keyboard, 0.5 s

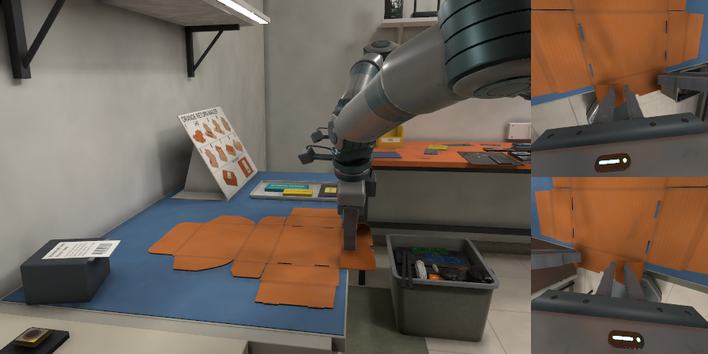R 193 328 955, -7 93 -36, 17 37 91, 22. L 168 327 823, 7 93 37, 18 -37 91, 22. Base. Camera 374, 0 23 97, 100 2 0

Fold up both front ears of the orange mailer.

R> a3 r36 w41 i9 l2 z36 L> a18 r35 s37 k9 j2 z35
